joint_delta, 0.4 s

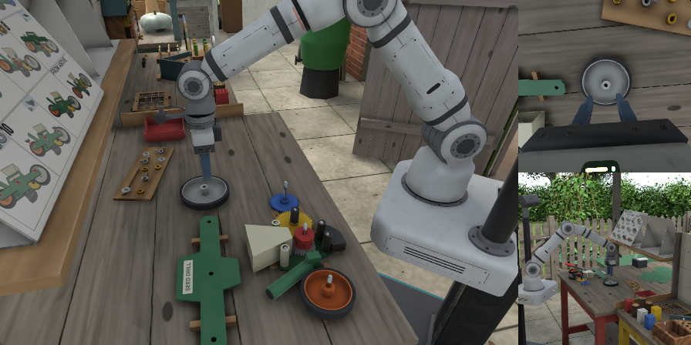R joints -32 36 85 0 59 -11, 570 319 90, -1 0 -100, 68 -74 -1, 42. Torso joints 453. Base. Camera 101 865 568, 41 -71 -57, -87 -50 0

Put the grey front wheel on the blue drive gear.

R504527495499475497500 B500500500
